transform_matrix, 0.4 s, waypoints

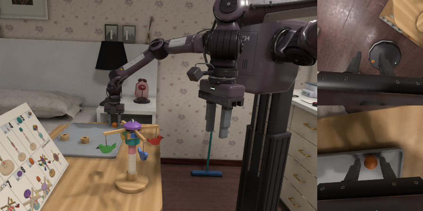R 421 -632 28, 0 0 -100, -87 49 0, 44. L 460 277 307, 0 0 -100, 0 -100 0, 40. Base. Camera 878 732 520, -47 -85 -25, -88 47 4
right matrix: -0.495 -0.869 0.002 0.421 -0.869 0.495 0.001 -0.632 -0.002 -0.001 -1.000 0.028; gripper: 0.044
left matrix: 1.000 -0.003 -0.003 0.460 -0.003 -1.000 0.000 0.277 -0.003 0.000 -1.000 0.307; gripper: 0.040
base: 0.000 0.000 0.000

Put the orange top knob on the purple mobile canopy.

right matrix: -0.494 -0.869 0.003 0.421 -0.869 0.494 0.002 -0.632 -0.003 -0.001 -1.000 0.026; gripper: 0.004
left matrix: 1.000 -0.003 -0.003 0.460 -0.003 -1.000 0.000 0.277 -0.003 0.000 -1.000 0.308
